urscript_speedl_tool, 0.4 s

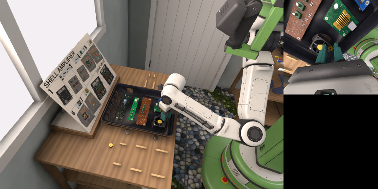R 170 725 544, 0 100 1, 79 0 62, 23. Base. Camera 778, 5 72 69, 100 -7 0

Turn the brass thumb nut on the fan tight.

speedl(in_tool([0.001, -0.001, 0.000, 0.00, 0.00, -0.02]), a=5)
rq_move(235)
set_base([0.000, 0.000, 0.000])
